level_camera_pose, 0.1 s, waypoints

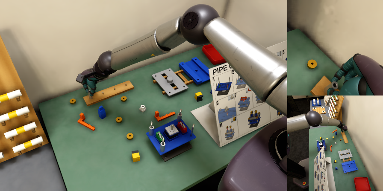R -223 755 722, -8 99 -8, -70 0 72, 2, tips 15 35 124, 16 60 125, 7 43 64, -9 40 57, -21 40 52. Camera 807, 0 73 68, 100 0 0
R444689431492599492430500572002t500500500i500500500m500500500r500500500l500500500

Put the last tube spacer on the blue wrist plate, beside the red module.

R454679425492599494442500581000t501506498i501494498m500501499l500500499
